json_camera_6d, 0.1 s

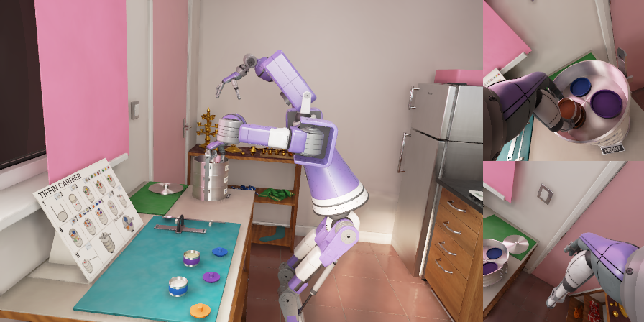R -71 -348 1942, -6 97 25, -99 -8 9, 96, tips 15 -12 123, 21 106 124, 4 106 125, -13 107 122. L -133 11 1738, -6 97 24, 100 4 9, 29, tips 16 -16 124, 16 -75 125, 6 -45 63, -10 -43 55. Base. Camera 623, 6 -97 -24
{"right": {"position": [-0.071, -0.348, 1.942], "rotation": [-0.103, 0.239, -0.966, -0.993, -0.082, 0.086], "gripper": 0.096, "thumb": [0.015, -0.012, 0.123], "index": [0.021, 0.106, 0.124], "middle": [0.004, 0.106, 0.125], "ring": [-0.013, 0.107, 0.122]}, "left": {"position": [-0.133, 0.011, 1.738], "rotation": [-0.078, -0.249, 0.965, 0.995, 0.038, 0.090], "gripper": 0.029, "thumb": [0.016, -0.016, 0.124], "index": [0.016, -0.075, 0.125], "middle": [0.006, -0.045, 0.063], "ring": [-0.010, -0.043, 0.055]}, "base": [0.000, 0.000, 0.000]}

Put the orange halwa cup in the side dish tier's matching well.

{"right": {"position": [-0.071, -0.348, 1.942], "rotation": [-0.103, 0.239, -0.966, -0.993, -0.082, 0.086], "gripper": 0.096, "thumb": [0.015, -0.012, 0.123], "index": [0.021, 0.106, 0.124], "middle": [0.004, 0.106, 0.125], "ring": [-0.013, 0.107, 0.122]}, "left": {"position": [-0.134, 0.016, 1.739], "rotation": [-0.078, -0.242, 0.967, 0.995, 0.036, 0.090], "gripper": 0.014, "thumb": [0.017, -0.038, 0.120], "index": [0.018, -0.053, 0.120], "middle": [0.006, -0.045, 0.063], "ring": [-0.010, -0.043, 0.055]}, "base": [0.000, 0.000, 0.000]}
